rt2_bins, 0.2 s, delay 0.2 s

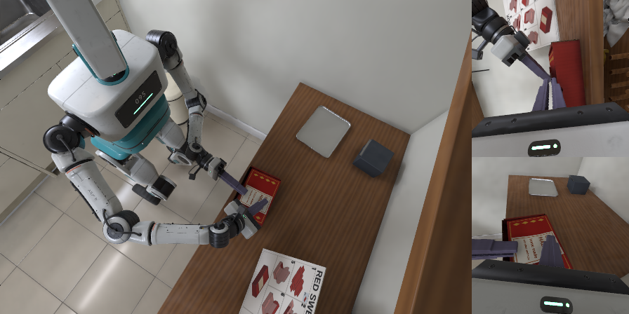R 667 -31 860, 29 77 -57, 93 -36 0, 0. L 578 -33 857, 98 -14 -10, -10 -1 -99, 8. Base. Camera 640 -281 1785, -16 36 -92, 87 50 4

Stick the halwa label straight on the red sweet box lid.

0 124 128 132 128 128 128 255 110 136 134 127 130 123 194 128 128 128
